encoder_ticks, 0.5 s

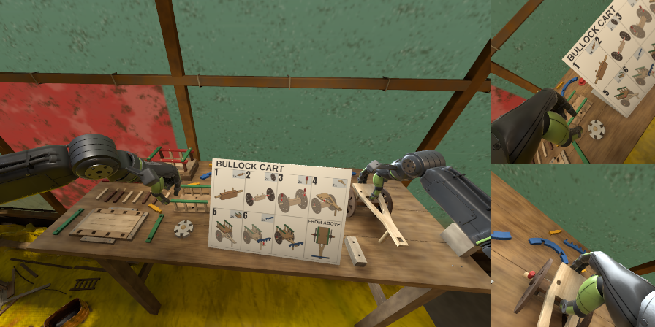R joints 61 51 -47 71 58 -65 12, 626 -406 116, 1 -1 -100, 100 0 1, 62, tips 15 9 124, 24 86 125, 6 86 125, -10 42 56, -22 41 51. L joints 118 71 -112 124 78 -58 37, 445 249 210, 1 1 -100, -94 34 -1, 10, tips 15 -29 124, 15 -64 125, 6 -43 74, -10 -40 66, -22 -39 59. Torso joints 394. Base. Camera 109 7 580, 81 7 -58, 8 -100 0
2737,2624,1516,2854,2710,1311,2182,62,15,9,124,24,86,125,6,86,125,-10,42,56,-22,41,51,3395,2857,778,3458,2939,1384,2470,10,15,-29,124,15,-64,125,6,-43,74,-10,-40,66,-22,-39,59,394,0,0,2048

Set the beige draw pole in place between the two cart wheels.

2724,2622,1516,2851,2713,1319,2182,47,16,34,121,23,73,124,6,74,123,-11,42,57,-21,41,51,3395,2857,778,3458,2939,1384,2470,10,15,-30,124,15,-64,125,6,-44,74,-10,-40,65,-21,-39,59,394,0,0,2048
